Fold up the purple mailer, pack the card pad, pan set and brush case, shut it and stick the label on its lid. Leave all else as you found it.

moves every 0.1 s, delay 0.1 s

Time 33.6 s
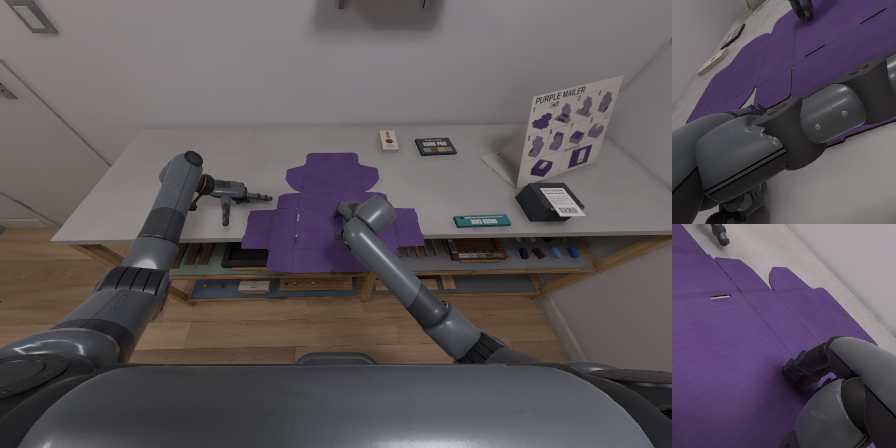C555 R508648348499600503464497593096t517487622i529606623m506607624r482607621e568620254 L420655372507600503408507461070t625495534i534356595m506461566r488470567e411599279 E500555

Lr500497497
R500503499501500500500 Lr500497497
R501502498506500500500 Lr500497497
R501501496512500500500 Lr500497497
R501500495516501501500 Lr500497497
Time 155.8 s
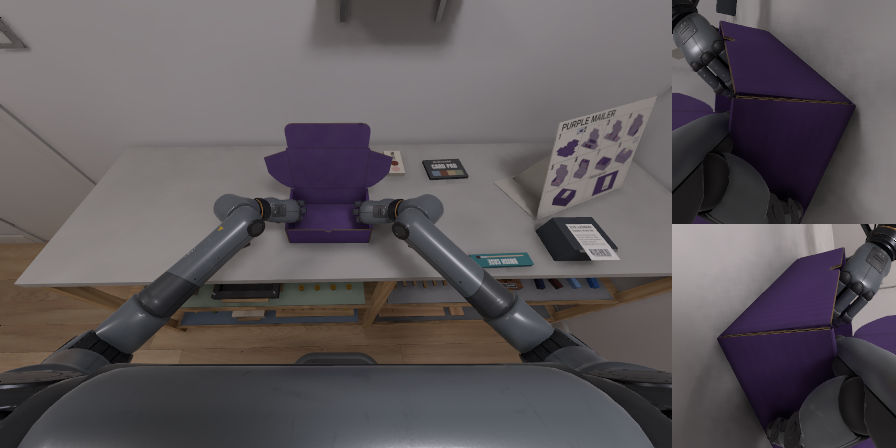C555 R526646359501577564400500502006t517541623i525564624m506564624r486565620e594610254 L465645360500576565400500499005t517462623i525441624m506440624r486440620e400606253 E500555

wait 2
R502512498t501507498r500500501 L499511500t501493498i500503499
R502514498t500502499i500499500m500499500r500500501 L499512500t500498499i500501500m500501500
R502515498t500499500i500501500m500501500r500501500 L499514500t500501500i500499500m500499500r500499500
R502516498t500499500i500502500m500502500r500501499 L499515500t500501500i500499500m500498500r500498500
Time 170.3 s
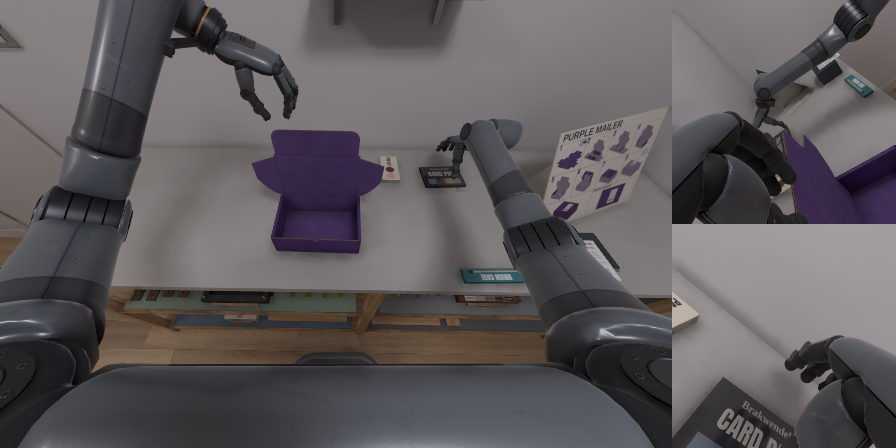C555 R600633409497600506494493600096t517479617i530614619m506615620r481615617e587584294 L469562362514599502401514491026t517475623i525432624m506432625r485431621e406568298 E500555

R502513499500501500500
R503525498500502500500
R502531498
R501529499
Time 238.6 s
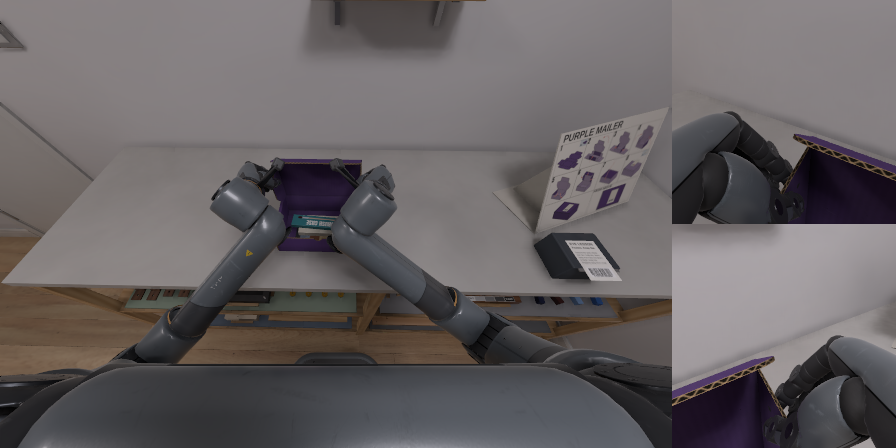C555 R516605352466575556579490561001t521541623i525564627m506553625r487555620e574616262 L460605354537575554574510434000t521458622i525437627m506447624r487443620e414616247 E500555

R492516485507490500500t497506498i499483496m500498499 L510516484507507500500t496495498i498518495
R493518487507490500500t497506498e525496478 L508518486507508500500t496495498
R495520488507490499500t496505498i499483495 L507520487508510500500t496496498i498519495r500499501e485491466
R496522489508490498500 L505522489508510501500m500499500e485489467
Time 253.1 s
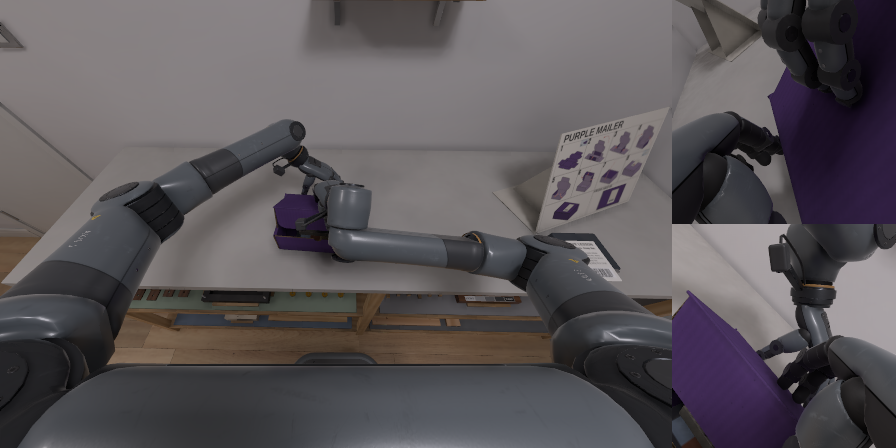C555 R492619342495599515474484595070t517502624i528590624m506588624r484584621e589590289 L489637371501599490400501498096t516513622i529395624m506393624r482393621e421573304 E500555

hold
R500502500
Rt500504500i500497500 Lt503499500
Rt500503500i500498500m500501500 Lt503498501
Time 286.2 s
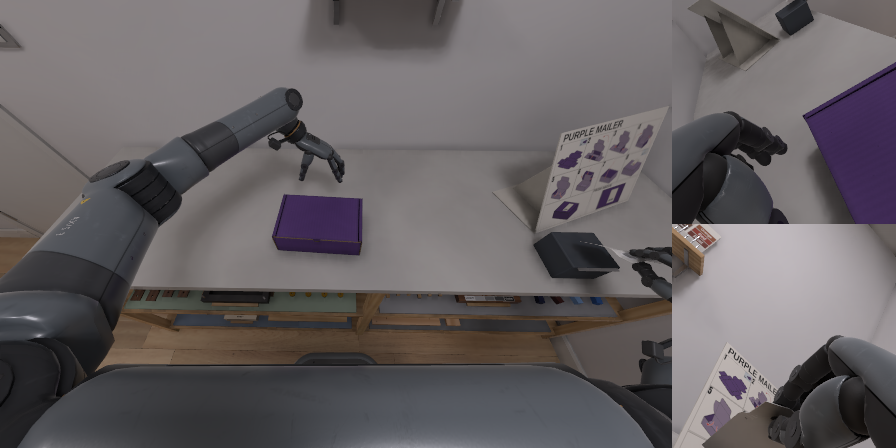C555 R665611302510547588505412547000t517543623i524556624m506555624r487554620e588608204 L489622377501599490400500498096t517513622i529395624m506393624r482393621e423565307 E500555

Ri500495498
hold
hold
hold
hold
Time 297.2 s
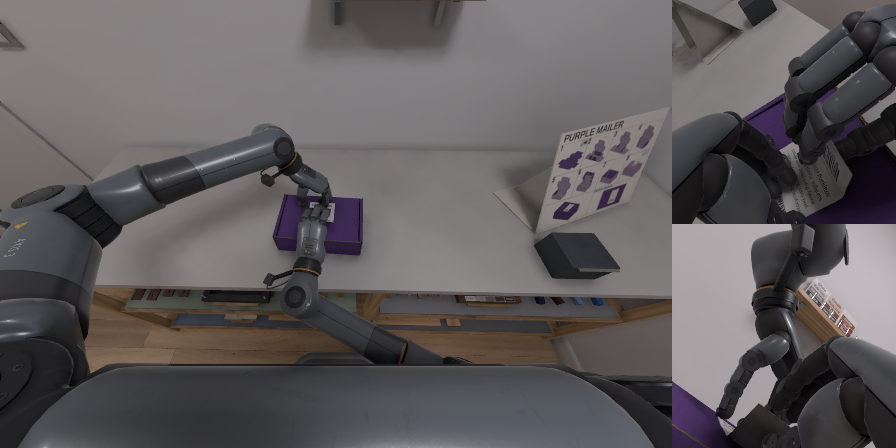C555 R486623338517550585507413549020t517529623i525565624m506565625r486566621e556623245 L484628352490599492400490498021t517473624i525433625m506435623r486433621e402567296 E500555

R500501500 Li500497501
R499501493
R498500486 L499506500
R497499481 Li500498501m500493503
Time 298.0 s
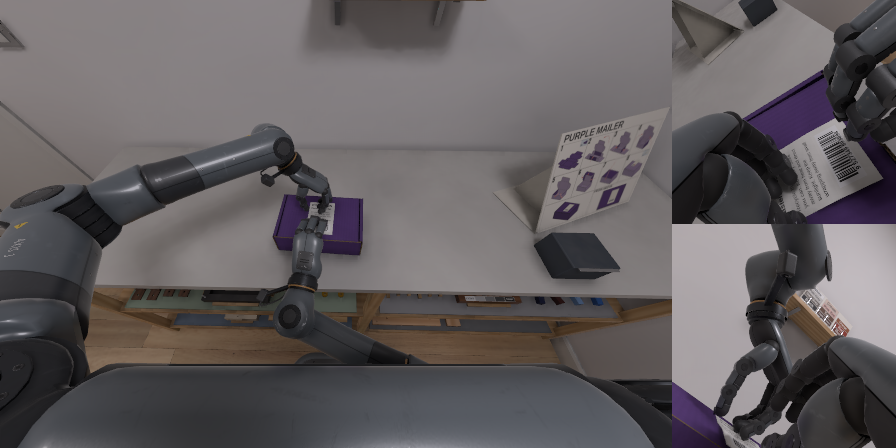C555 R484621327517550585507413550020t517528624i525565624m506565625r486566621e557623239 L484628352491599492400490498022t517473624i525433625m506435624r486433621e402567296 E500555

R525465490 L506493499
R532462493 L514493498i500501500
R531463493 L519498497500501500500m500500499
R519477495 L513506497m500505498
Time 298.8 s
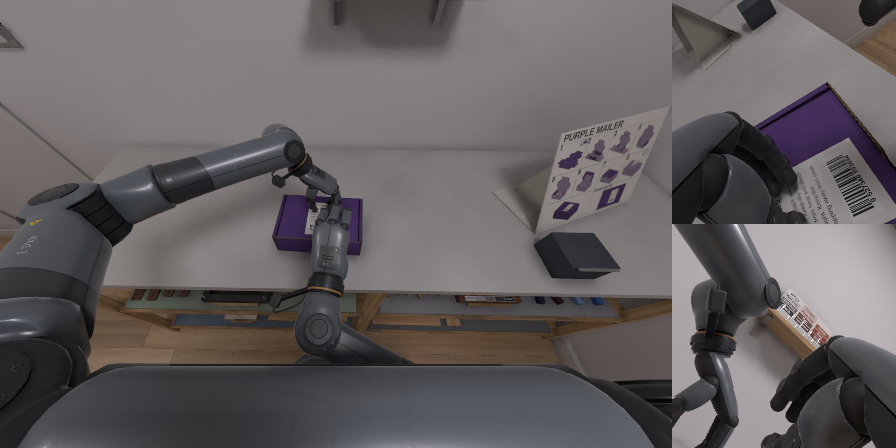C555 R498601320517550585507414550020t517528624i525565624m506565625r486566621e567622231 L490628349490599491401490499023t517473624i525434624m506433625r486433621e405567297 E500555

L499497477
L498501475
L498502477
L499507487
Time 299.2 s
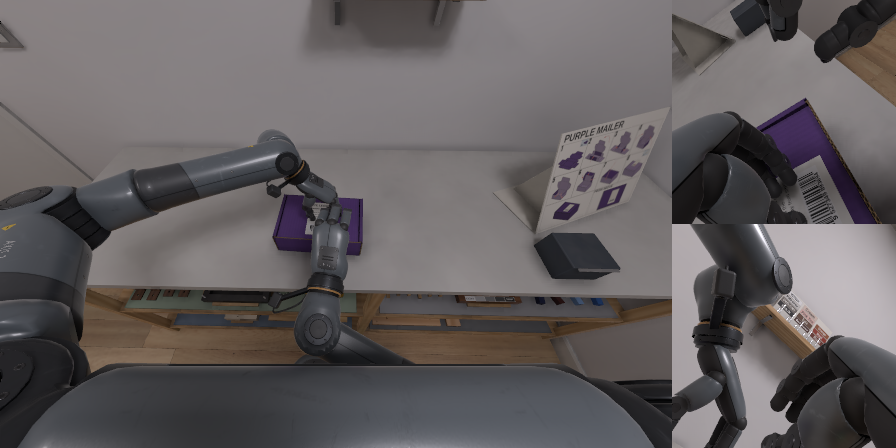C555 R498601320517550585507413550020t517528624i525565624m506565625r486566621e567622231 L489626340490599491401490499022t517473624i525434624m506434625r486433621e399566293 E500555

L499509496
R501500500 L496501500
L490492501m500499500
L479492502
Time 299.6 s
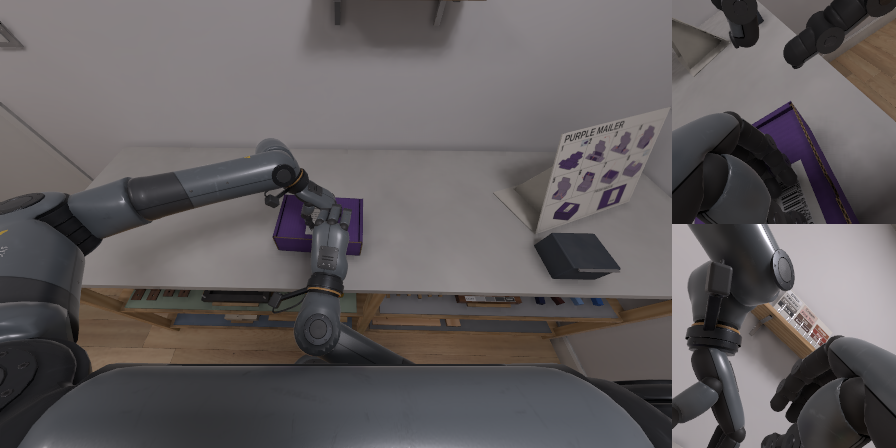C555 R498601320517550585507413550020t517528624i525565624m506565625r486566621e567622231 L488628336490599491401490499022t517473624i525434624m506434624r486433621e397566291 E500555

L472499502
R499500500 L479507501
L492509500
L500497500
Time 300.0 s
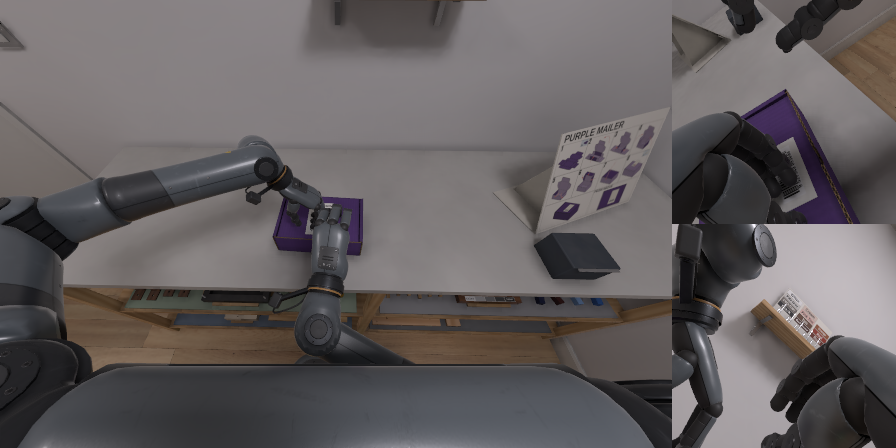C555 R498601320517550585507413550020t517528624i525565624m506565625r486566621e567622231 L479628337490599491400490499022t517473624i525434624m506434624r486433621e392565287 E500555

L500481500
L488472498
L473470496e483476486
L463469494e479473479
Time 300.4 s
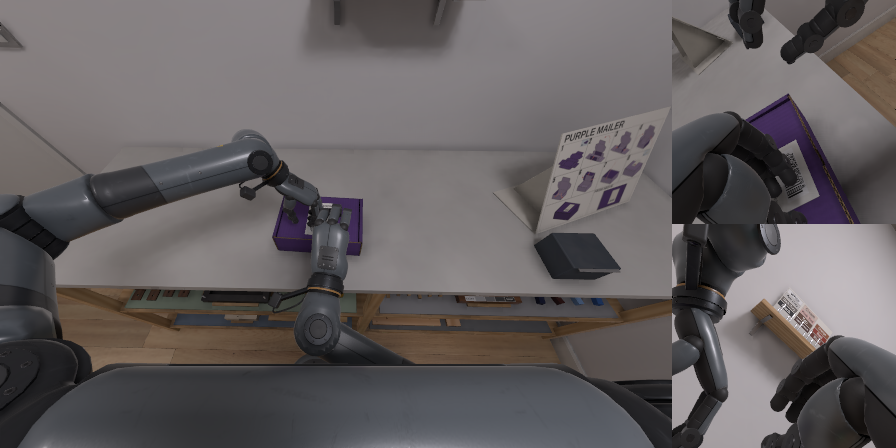C555 R498601320517550585507414550020t517528624i525565624m506565625r486566621e567622231 L476621337490599491401490499022t517473624i525434624m506434624r486433621e390561285 E500555

L459468494
L458468493
L462470494
L476481496
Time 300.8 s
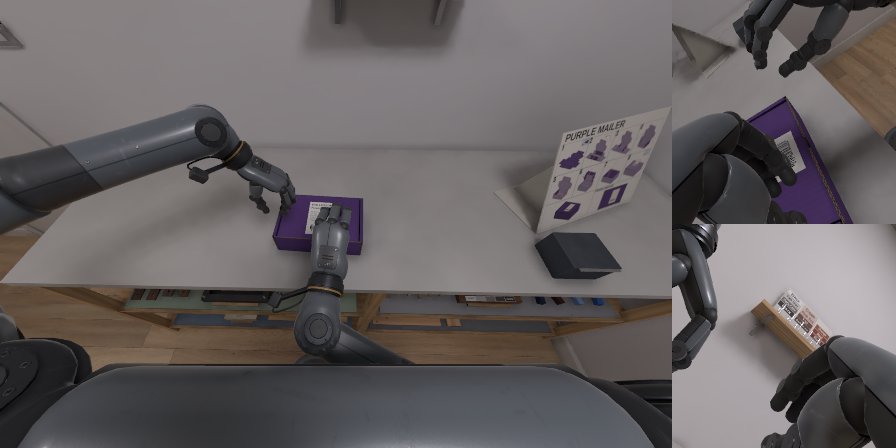C555 R498601320517550585507413550020t517528624i525565624m506565625r486566621e567622231 L460607334490599492400490499022t517473624i525434624m506434624r486433621e381550275 E500555

L492494499
hold
hold
hold
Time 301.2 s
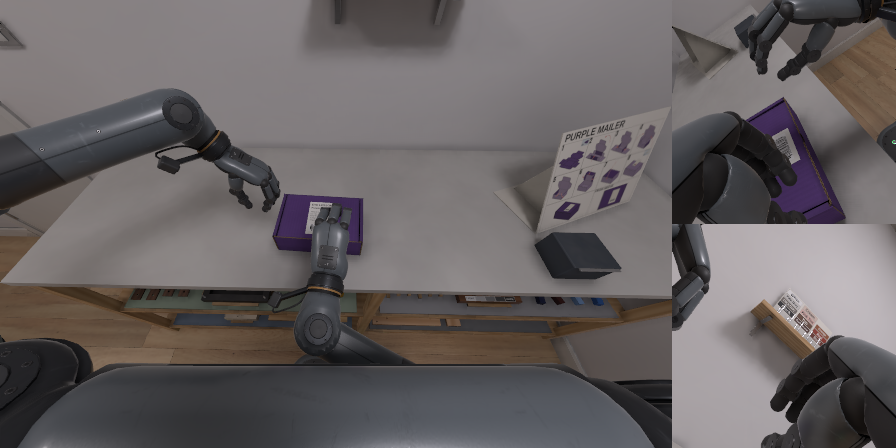C555 R498601320517550585507414550020t517528624i525565624m506565625r486566621e567622231 L454603334490599491401490499022t517473624i525434624m506434624r486433621e379546271 E500555

hold
R499499499
L500500500
hold
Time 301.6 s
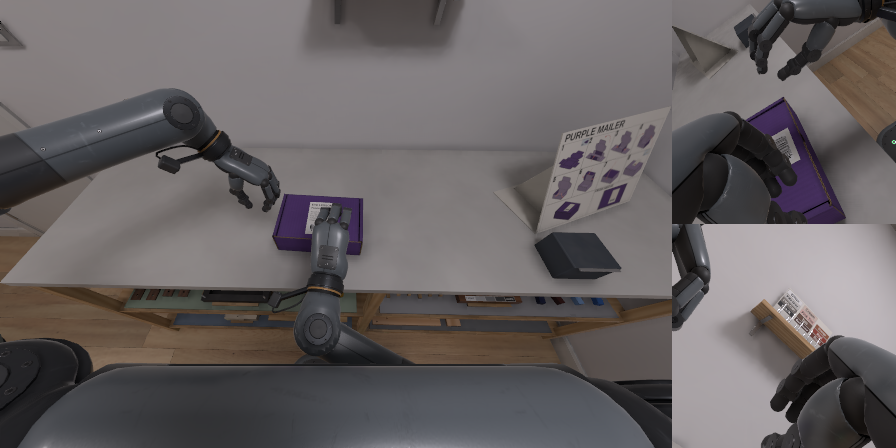C555 R498601320517550585507413550020t517528624i525565624m506565625r486566621e567622231 L454603334490599491401490499022t517473624i525434624m506434624r486433621e379546271 E500555

hold
R515500502t500495500i500505501m500505500r500505500 L491497498t500506500i501494500m500494500r499494500
R530500504t500489500i501511501m500511500r499510500 L482494496t500512500i501489501m500488501r499489500
R536500505t500484500i501516500m500515500r499515500 L480492495t500517500i502484500m500484500r499487501
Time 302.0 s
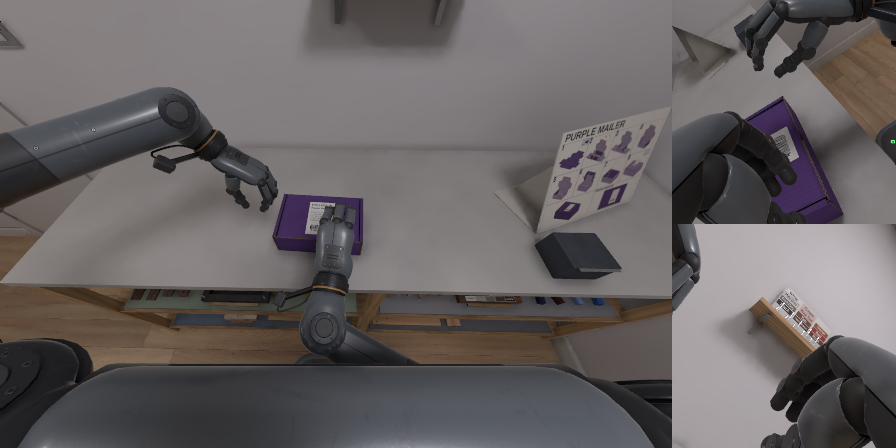C555 R502601320517550585507414550025t517526624i525567625m506568625r486568621e569622230 L451602333490599491401490499027t517475624i526431624m506431624r485431621e379546270 E500555

R535500505t500482500i502517500m500517500r499516500e533488495 L482493495t500516500i501485500m500485500r499486501
R535500505r499512500 L488496498r499490500
R535500505
R535500506
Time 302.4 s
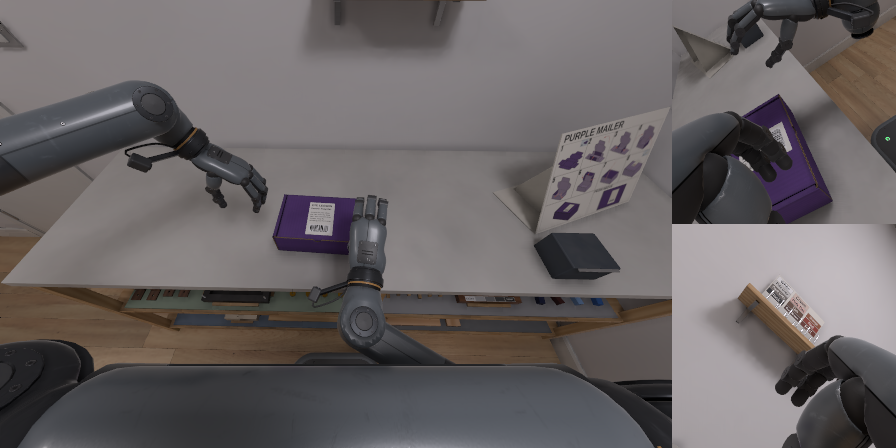C555 R517601323517550585507414550061t517508624i527585625m506585625r484585621e583618228 L444600332490599491401490499061t517492624i527415625m506414624r484415621e377543265 E500555

R535500506 L501500500r500499500
R534500505
R532500504
R520499503
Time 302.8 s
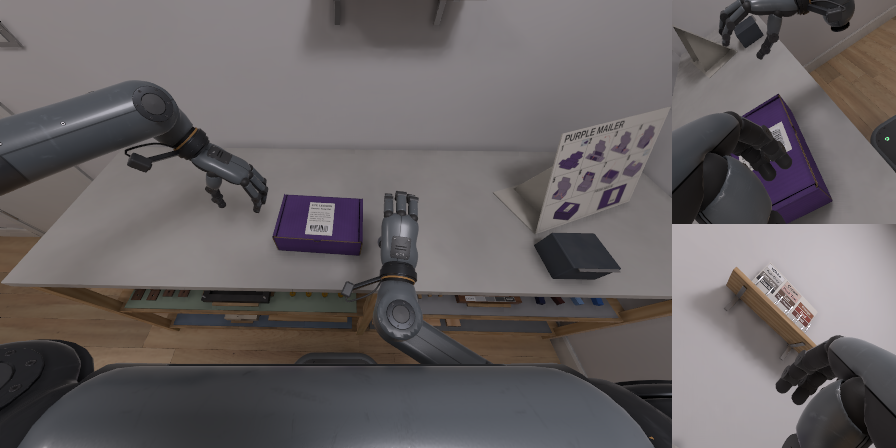C555 R532601325517550585507413550063t517506624i527586625m506586625r484586621e596610224 L445600332490599491401490499063t517493624i527414625m506414624r484414621e377543265 E500555

hold
R500500500
hold
hold
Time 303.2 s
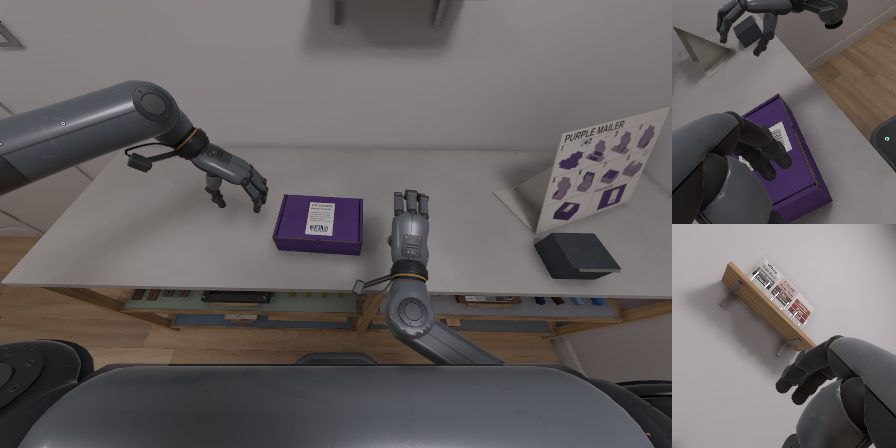C555 R536601326517550585507413550064t517506624i527586625m506586625r484586621e600607223 L445600332490599491401490499063t517493624i527414625m506414624r484413621e377543265 E500555

hold
R501500500
R501501500
hold
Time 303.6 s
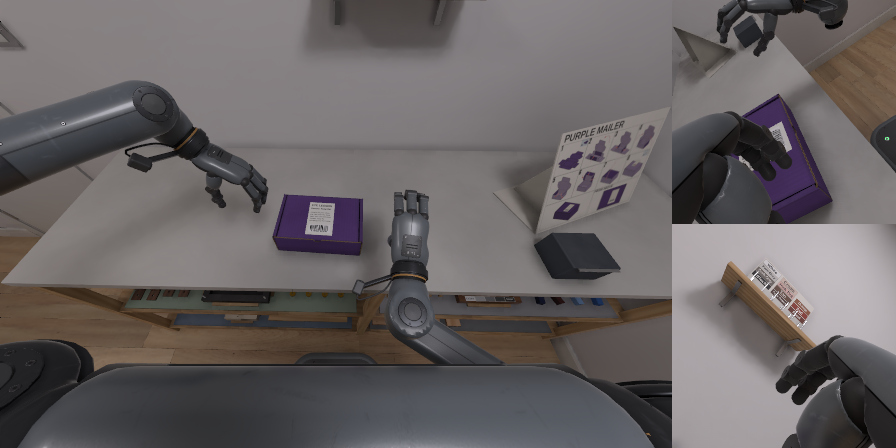C555 R536601326517550585507413550064t517506624i527586625m506586625r484586621e600607223 L445600332490599491401490499063t517493624i527414625m506414624r484413621e377543265 E500555

hold
hold
hold
hold
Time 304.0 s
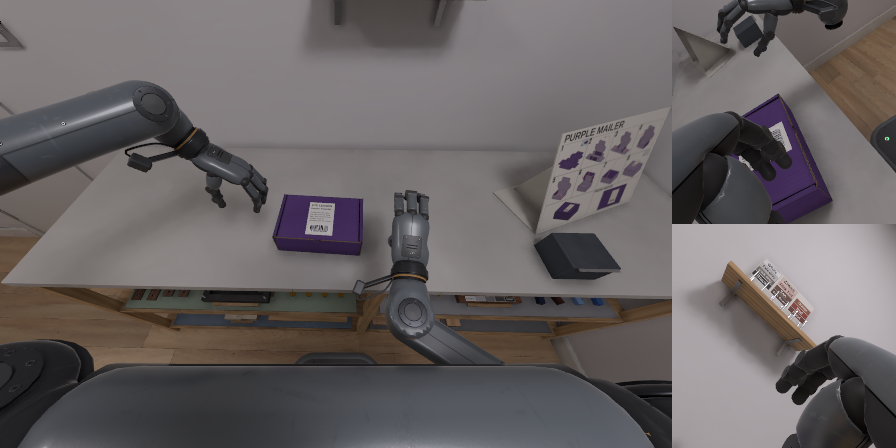C555 R536601326517550585507413550064t517506624i527586625m506586625r484586621e600607223 L445600332490599491401490499063t517493624i527414625m506414624r484413621e377543265 E500555

hold
hold
hold
hold
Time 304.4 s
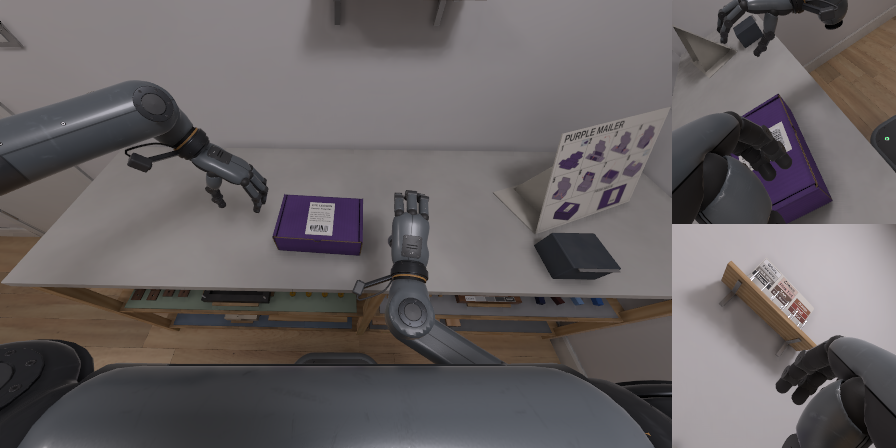C555 R536601326517550585507413550064t517506624i527586625m506586625r484586621e600607223 L445600332490599491401490499063t517493624i527414625m506414624r484413621e377543265 E500555

done
